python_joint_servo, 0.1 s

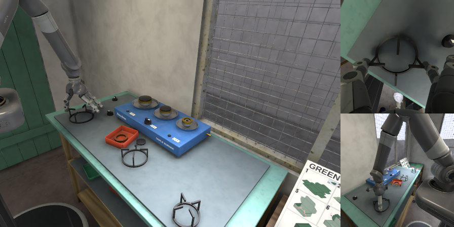R joints -38 33 -8 124 3 26 56, 433 219 930, 1 -1 -100, 76 -65 1, 141, tips 0 -84 176, 30 123 158, 0 80 178, -30 123 159. Torso joints 867. Base. Camera 193 -949 1515, 55 68 -48, 79 -61 5
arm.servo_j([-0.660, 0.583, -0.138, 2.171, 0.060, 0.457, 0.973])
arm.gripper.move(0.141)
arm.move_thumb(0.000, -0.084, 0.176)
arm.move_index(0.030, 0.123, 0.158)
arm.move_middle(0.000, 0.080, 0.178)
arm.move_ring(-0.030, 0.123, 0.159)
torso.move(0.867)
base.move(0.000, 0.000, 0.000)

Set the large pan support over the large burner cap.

arm.servo_j([-0.662, 0.582, -0.140, 2.171, 0.059, 0.459, 0.974])
arm.gripper.move(0.125)
arm.move_thumb(0.000, -0.070, 0.180)
arm.move_index(0.030, 0.115, 0.165)
arm.move_middle(0.000, 0.059, 0.182)
arm.move_ring(-0.030, 0.115, 0.165)
